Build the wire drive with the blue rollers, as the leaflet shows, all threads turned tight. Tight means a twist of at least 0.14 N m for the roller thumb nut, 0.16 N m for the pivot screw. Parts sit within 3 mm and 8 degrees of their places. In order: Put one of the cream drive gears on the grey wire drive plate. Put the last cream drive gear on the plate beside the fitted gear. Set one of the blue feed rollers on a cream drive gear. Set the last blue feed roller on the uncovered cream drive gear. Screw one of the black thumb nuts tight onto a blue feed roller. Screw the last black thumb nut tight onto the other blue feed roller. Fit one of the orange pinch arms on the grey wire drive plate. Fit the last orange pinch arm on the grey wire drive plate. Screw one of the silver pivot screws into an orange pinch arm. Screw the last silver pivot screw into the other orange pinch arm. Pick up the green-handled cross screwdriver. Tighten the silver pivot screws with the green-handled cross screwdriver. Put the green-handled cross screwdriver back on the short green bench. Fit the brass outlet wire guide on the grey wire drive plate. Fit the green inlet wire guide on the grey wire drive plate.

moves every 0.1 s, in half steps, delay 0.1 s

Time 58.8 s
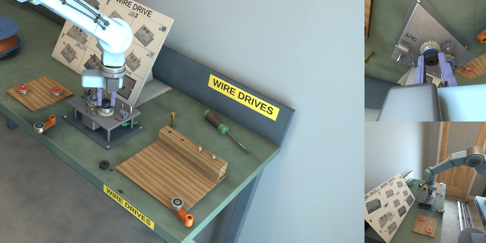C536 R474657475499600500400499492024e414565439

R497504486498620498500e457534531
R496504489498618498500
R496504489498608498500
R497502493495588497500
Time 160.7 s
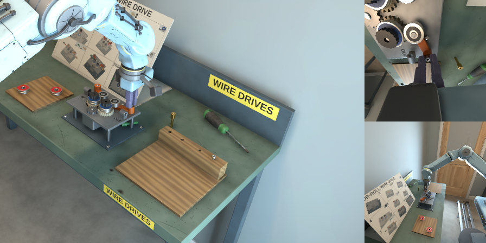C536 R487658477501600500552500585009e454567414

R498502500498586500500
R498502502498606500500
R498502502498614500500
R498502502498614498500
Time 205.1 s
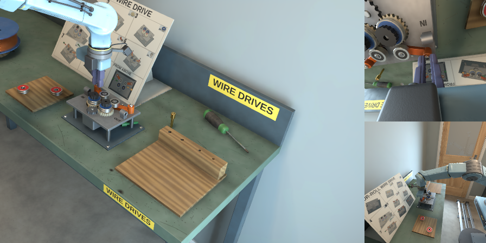C536 R462658499500600499425500567009e403581450

R501506496498524498500
R501506496
hold
R500500500500500500500
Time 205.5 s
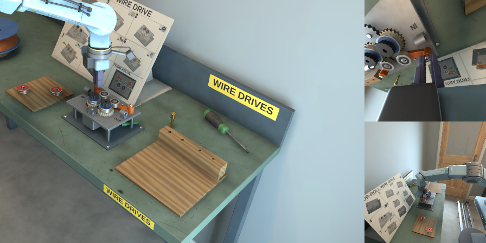C536 R461658499500600499443501582010e401583451

hold
hold
hold
hold
R500500500500500500510
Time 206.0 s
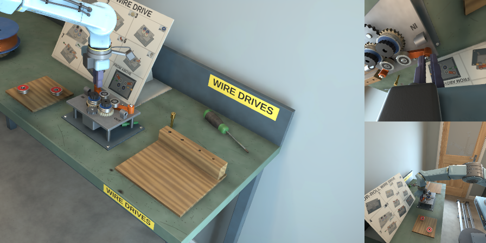C536 R461658499500600499443501582009e401583451

R500500500500500500507
hold
hold
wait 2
R502488498498502498500
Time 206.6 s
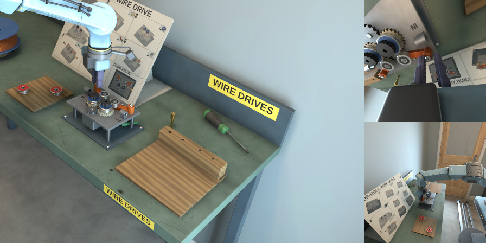C536 R461658499500600499443501582017e401583451

R505476495498498498500
R509474494502482498500
R512480498504462497500
R516482499503444495500
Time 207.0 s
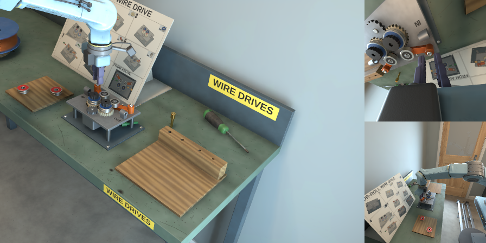C536 R462654498501600499439502579017e401580450

R522482498503430493527
R526482497500424492500
R528484499500420490500
R531486500500418488500
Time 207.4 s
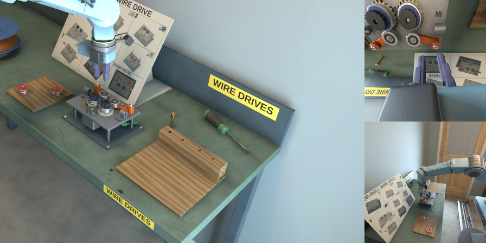C536 R467650498506600502409505541028e405574446

R532488498498418488500
R532490498496420489500
R535490500495420487500
R534492498495420485500
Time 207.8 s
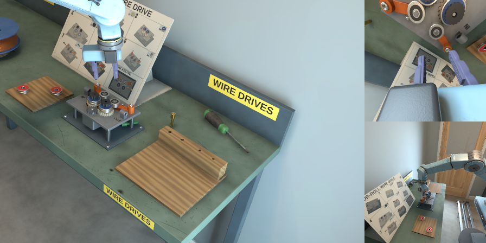C536 R474648497513599506403514481044e411569442

R532494498493422485500
R533496500491420483500
R535496500489420484500
R534494498488422482500
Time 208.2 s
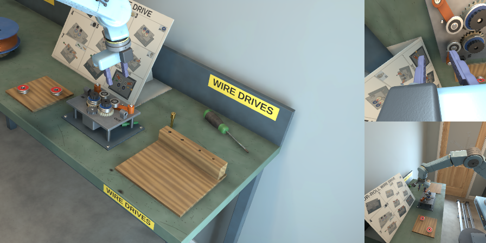C536 R481646497520597511433521429044e417566438

R534496498488422482500
R533498500486422480500
R535498500484424479500
R533498500484422479500
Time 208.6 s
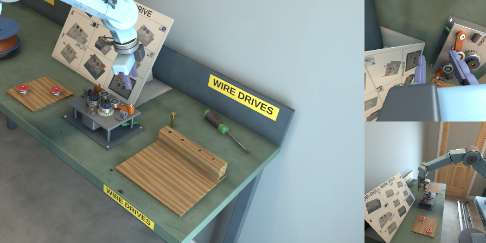C536 R489645497526595515487518403044e424565435

R535498500484422479500
R535500500481424477500
R533500500479424475500
R532500498479424475500
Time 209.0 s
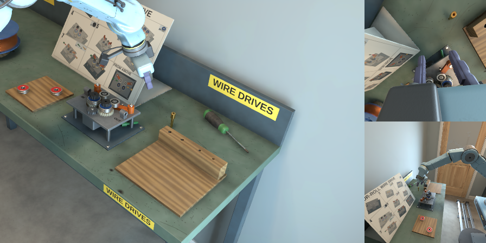C536 R496645496532593519545503411044e431564431

R534500498479426473500
R533502500477428474500
R531504502474428472500
R535504500474428472500
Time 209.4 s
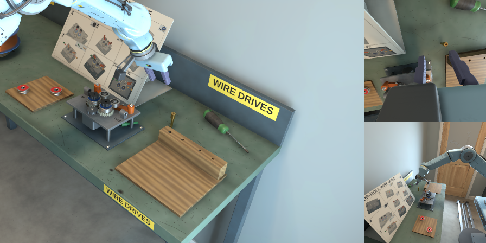C536 R503645496538590523584477450044e437565428

R533504500474430472500
R533506502472430471500
R531506502472432471500
R529506503474442472500
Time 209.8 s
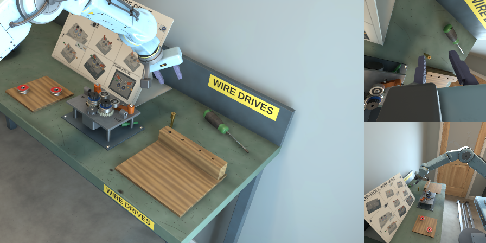C536 R510646496544586526588453506044e443567425

R525506501477452478500
R523508504485466485500
R525508501492482491500
R514506501
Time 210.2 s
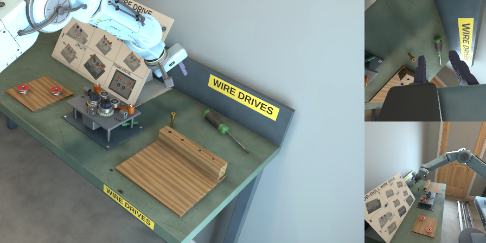C536 R516648497548583529570444544044e447570424

hold
R500500500
R502500500500500500500
hold
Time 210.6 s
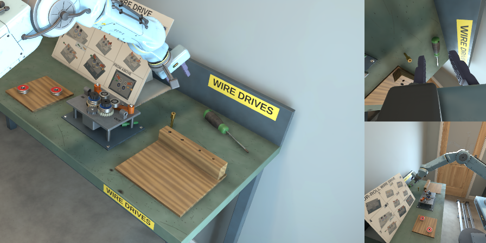C536 R518648497548583529568444547044e449571424

R500500500
B500499500
B500491500
B500476501
B500463501
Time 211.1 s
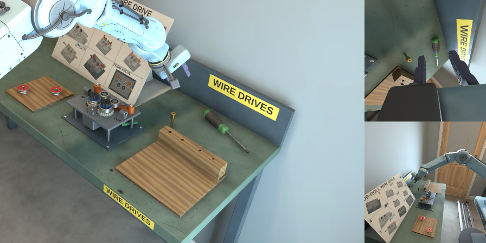C536 R519648497548583529568444547044e450572423

B500459501
B500465501
B500479501
hold
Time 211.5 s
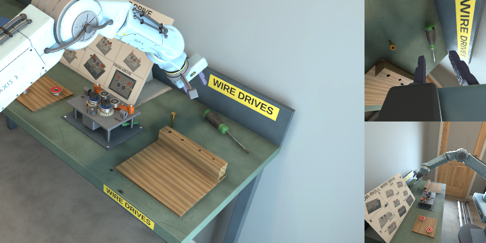C536 R531648487548583529568444547044e462571414

hold
hold
hold
hold
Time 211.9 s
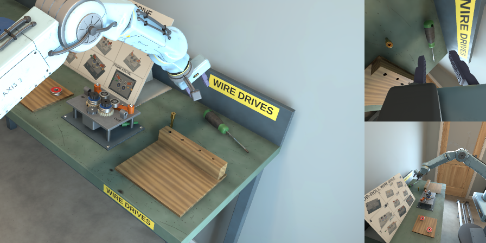C536 R532648486548583529568444547044e463571413

hold
R507502505
R516506511500498502500
R526530518503496506500
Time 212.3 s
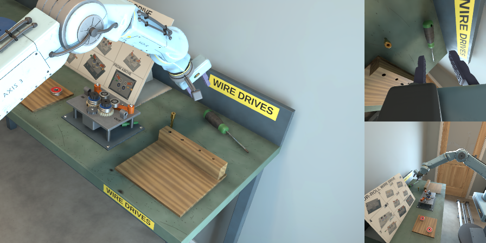C536 R533649487548583529568444547044e463572413

R533556522505496507500
R535576526506496509500
R533580526506496509500
R526566518505496505500
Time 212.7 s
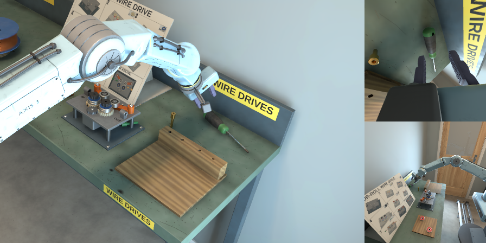C536 R540661492542584533570446548044e471586414

R517546513
R507522507502500502500
R502508502500500502500
hold
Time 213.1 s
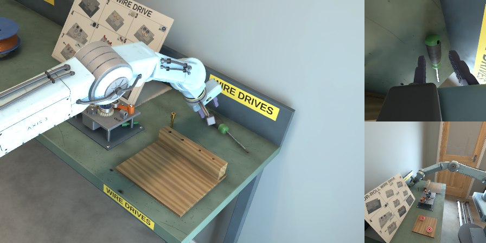C536 R543670494539585536570447548044e476599415

R500498500
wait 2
R500502502500500498500
R503506504499502496500
R505508503497502496500
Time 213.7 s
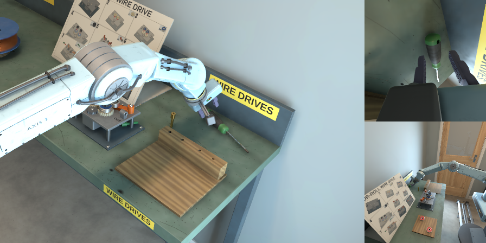C536 R543670494540585535570447548044e476599416

R507508503497502496500
R505510503497502496500
R505510505497502496500
R505510505499502496500
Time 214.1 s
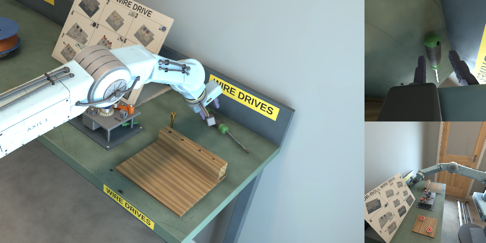C536 R544671495542584534570446547044e475602417

R507510505499504494500
R507510503497504494500
R505510505497502496500
R505508503497502496500
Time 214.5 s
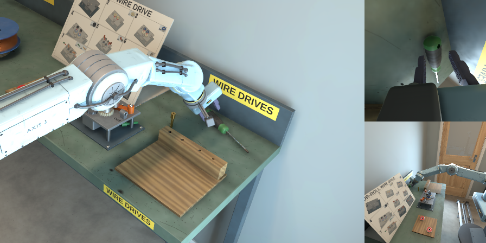C536 R546674496546583531569444547044e473606420

R505510503
R505510503
R506510501
R504510501
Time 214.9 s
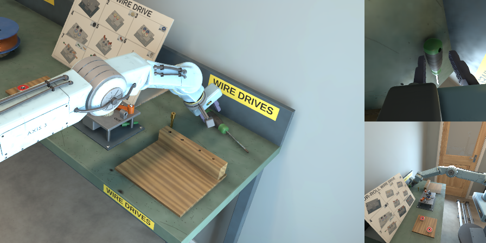C536 R547676497548583530568444547044e473611421

R502506502
R500504500
R500504500
R500506500
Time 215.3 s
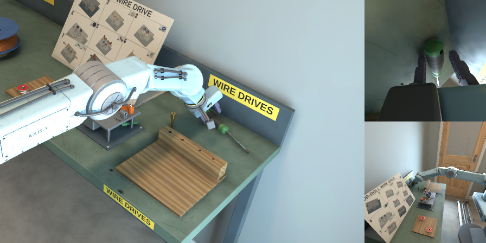C536 R547677497548583530568444547044e473613421

R500500500
hold
hold
hold
hold
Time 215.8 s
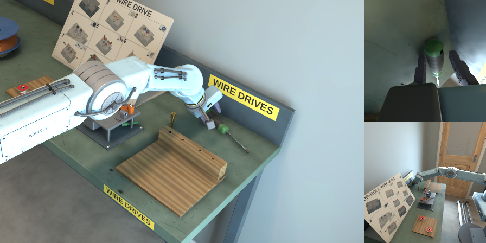C536 R547677497548583530568444547044e473613421

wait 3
R502498502
R505498503
R505500503
R503502504
R502500502
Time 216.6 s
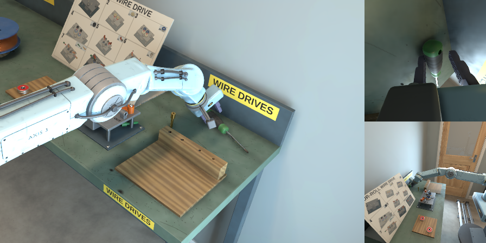C536 R548677497548583530568444547044e473615421

R502500500500500500460
R502498500500500500460
R500500500500500500460
R498500500500500500466
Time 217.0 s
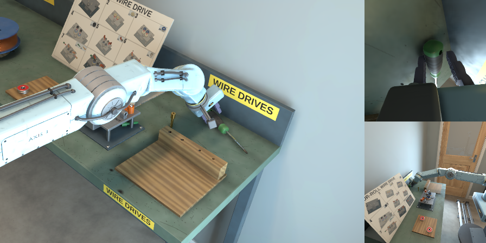C536 R548677498548583530568444547034e473616421

hold
R500500500
hold
hold
R493496493497500505500
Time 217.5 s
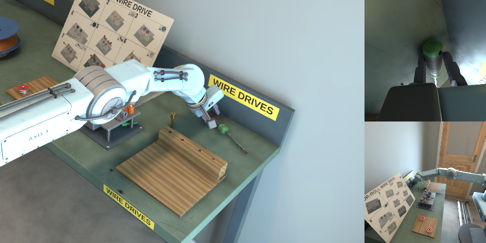C536 R548677498548583530568444547033e473616421

R485490485492500512500
R474488472487498517500
R467490464482498524500
R462488458479498528500
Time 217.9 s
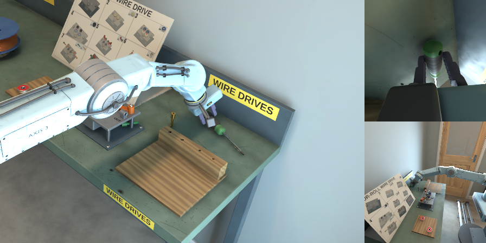C536 R544675493539589524573454551033e474611420

R459492457477498529500
R460494459479498528500
R462496462480498526500
R472498471486498521500
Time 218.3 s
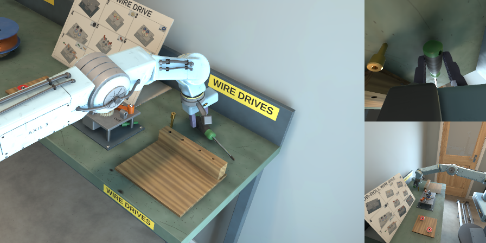C536 R535674484519598510579479557033e475606418

R480500479488498514500
R490502488
hold
hold
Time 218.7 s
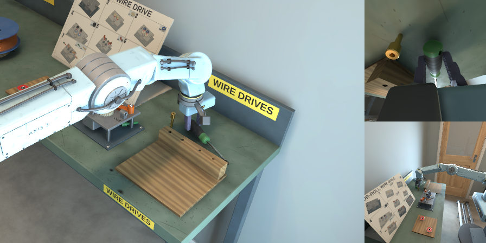C536 R532674481511599503580490559033e475606418

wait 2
R500502500
R500504500
R500506500
R500504500
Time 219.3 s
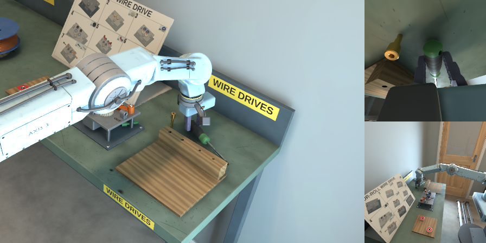C536 R532675481511599503580489559033e475606418

R500504500
R500506500
R500500500
hold
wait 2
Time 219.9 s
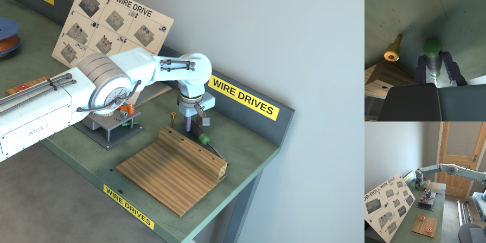C536 R532675481511599503580489559033e475607418

hold
hold
R500500500500500500510
hold
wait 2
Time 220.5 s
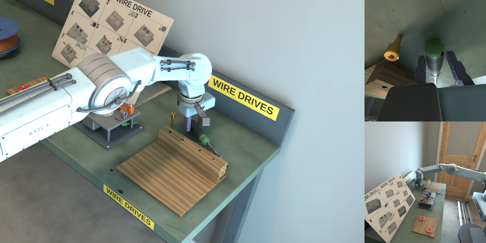C536 R532675481511599503580489559043e475607418

hold
R498502500500500502500
R496502499505500503500
R498506498507500505500
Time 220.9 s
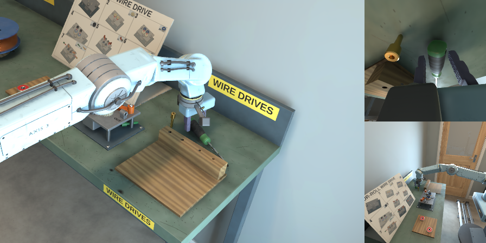C536 R531675481510599504580490559043e475607418

R500508498507498507500
R500514502507498507500
R502512502507500505500
R502508502505500503500
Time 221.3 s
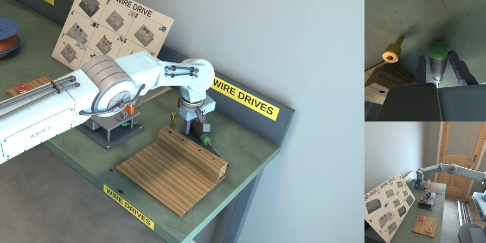C536 R531677481506599509580490559043e477606416

R503504504502500502460
R502500502500500500460
R500500500500500500460
R500500500
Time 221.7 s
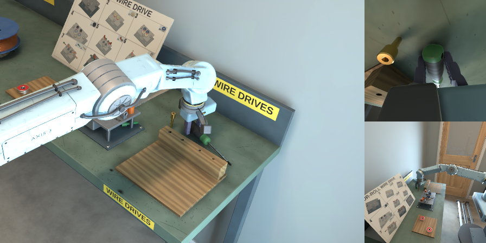C536 R532678481505599511580490559033e478608415

hold
hold
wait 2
R500482500
R498462500
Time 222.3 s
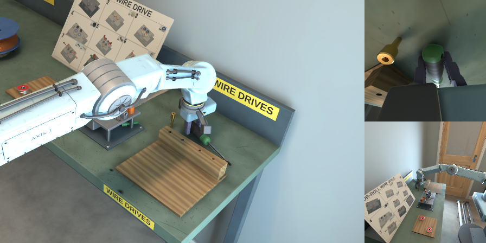C536 R532678481504599511580490559032e478608415

R487438505502498502500
R472424511503496506500
R448416518504494509500
R429418524507494513500
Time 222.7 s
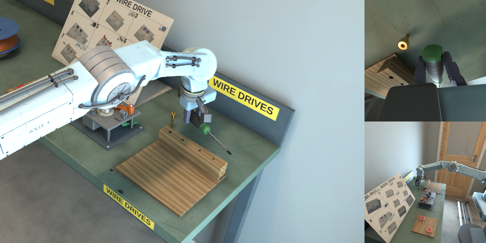C536 R529666482502599513580490560032e477599414

R414426528508494513500
R406434532508492513500
R401444535507492513500
R399450535507494513500
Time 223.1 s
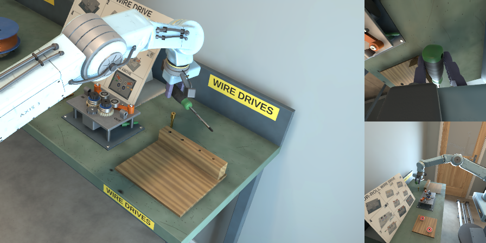C536 R514652487494598518578494563032e471583412

R396456534508494513500
R395460534508492513500
R395466534508492513500
R391468535508494513500
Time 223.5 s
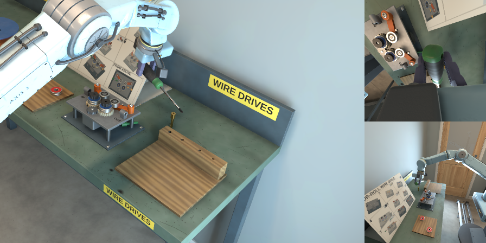C536 R492641495484596523575497567032e464573412

R389470535508494513500
R391474535508494511500
R389480535508494513500
R390482533510494512500
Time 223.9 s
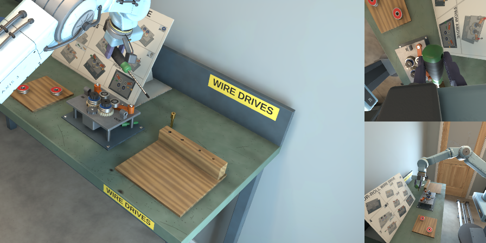C536 R468635503473592528571499570032e457567414

R388484533510492512500
R386486532510494510500
R386492532510494510500
R387496529510494512500
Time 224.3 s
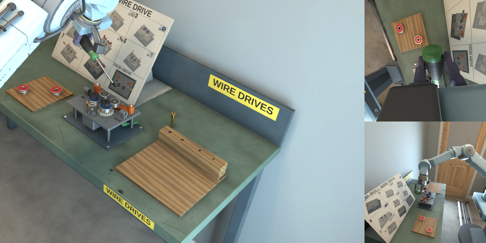C536 R441631511463587533567500574032e451564416

R391504527508494513500
R396512520508494511500
R420522509508496509500
R449532497507498505500
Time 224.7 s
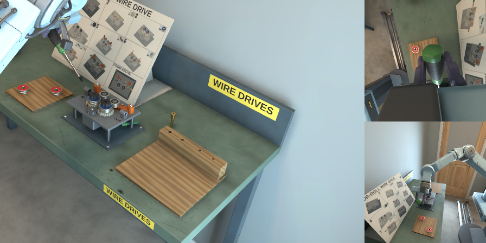C536 R417632517454581537564501577032e445565421

R485540485
R513544473500500502500
R529542470
R531534472
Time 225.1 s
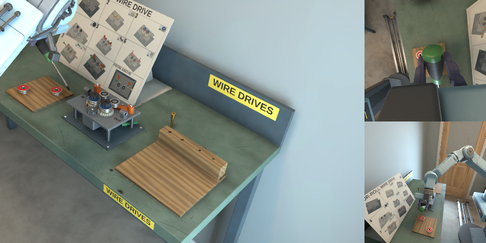C536 R411639515452579539563500578032e447567421

R528524476
R527516479
R525502481500500498500
R523488481497500494500
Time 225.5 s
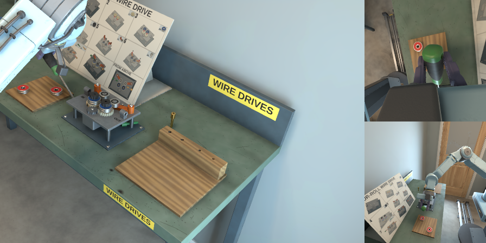C536 R418646509451578539563500578032e454569418

R523476481490498488500
R527472481484498481500
R536464473479500473500
R540462466476500468500
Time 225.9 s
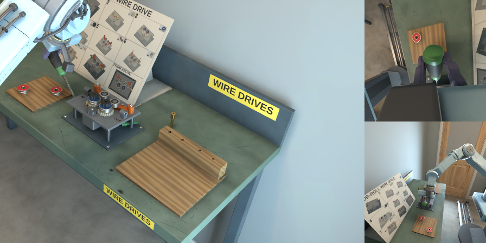C536 R423642505458584534562500578032e451563415

R546462463475500466500
R549468460473500466500
R551476460476500468500
R548484462478500472500
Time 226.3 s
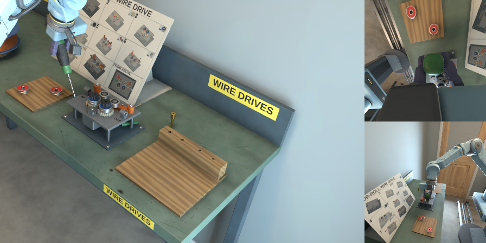C536 R431635498476595520563500578029e440554413

R539490470481500475500
R530494476484500479500
R525496481486500482500
R521498484489500486500
